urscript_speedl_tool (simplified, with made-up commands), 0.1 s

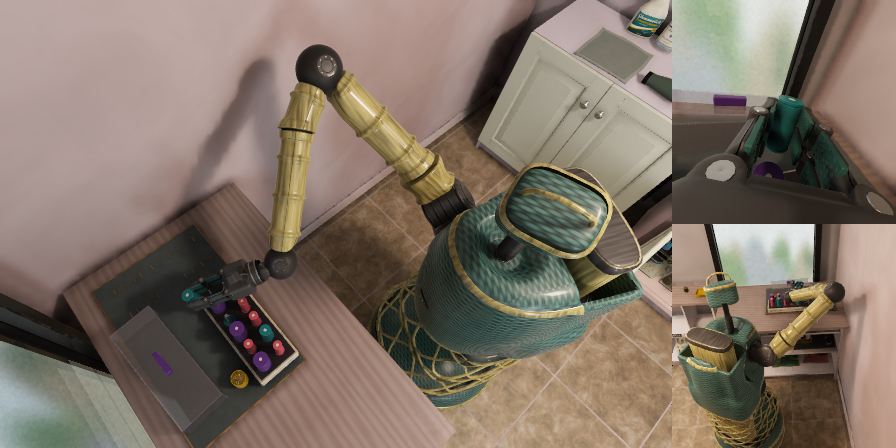R -320 1045 341, -92 21 -33, -34 1 94, 28. Base. Camera 1212, 3 88 47, 100 -3 0

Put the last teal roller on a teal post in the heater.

speedl(in_tool([-0.012, -0.093, -0.102, 0.59, 0.38, -0.08]), a=5)
rq_move(209)
set_base([0.000, 0.000, 0.00])
